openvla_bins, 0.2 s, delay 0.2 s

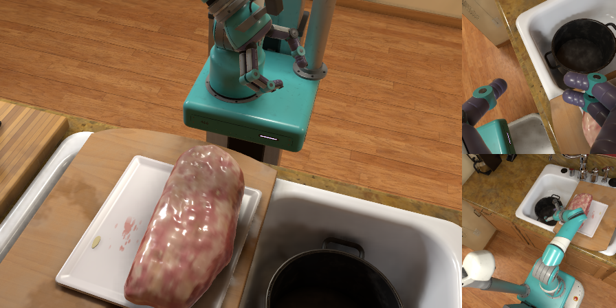R 86 -114 723, 63 74 23, -60 66 -45, 52, tips 0 -38 117, 10 28 110, -10 28 110. Camera 1609, 5 -68 -73

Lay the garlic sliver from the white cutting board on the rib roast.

106 136 121 134 140 152 71 128 130 128 128 128 128 128 128 128
